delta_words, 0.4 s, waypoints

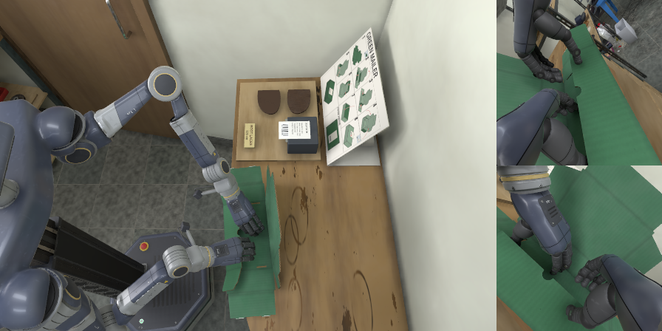R -110 1110 266, 32 94 10, 90 -34 29, 39, tips 15 20 124, 21 74 125, 4 75 125, -13 75 122, -28 77 109. L -86 1147 377, 35 94 6, -27 3 96, 86, tips 9 4 123, 16 -96 125, 4 -96 125, -12 -97 122, -28 -97 106. Base. Camera 2022, -7 89 46, 100 8 0

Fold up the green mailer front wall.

R left 2 up 8 near 1 tipaway 1 tipright 3 close 6t501507499i500502500m500502500r500502500l500502500 L down 16 away 3 cw 1 tipleft 1 close 2t506497501i505500501m500501500r500500500l501500500 B500500500
